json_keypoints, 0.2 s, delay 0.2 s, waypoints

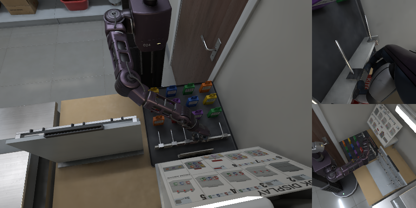R 598 143 931, 50 -2 -87, 5 100 0, 10, tips 14 23 90, 14 55 91, 5 36 55, -8 33 50, -18 33 44. Base. Camera 783 -149 1768, -44 13 -89, 21 98 4
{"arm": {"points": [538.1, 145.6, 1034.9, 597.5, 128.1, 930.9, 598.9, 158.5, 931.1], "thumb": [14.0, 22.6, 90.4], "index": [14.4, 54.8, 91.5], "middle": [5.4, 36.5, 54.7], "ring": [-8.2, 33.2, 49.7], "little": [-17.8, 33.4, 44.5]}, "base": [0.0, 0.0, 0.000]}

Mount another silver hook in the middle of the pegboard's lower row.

{"arm": {"points": [534.7, 143.3, 1084.5, 594.3, 130.6, 980.7, 595.1, 150.6, 980.6], "thumb": [14.6, 28.0, 88.5], "index": [15.9, 47.2, 88.5], "middle": [5.4, 37.0, 53.6], "ring": [-8.3, 33.3, 49.0], "little": [-17.9, 34.4, 42.8]}, "base": [-0.1, -0.3, -0.001]}
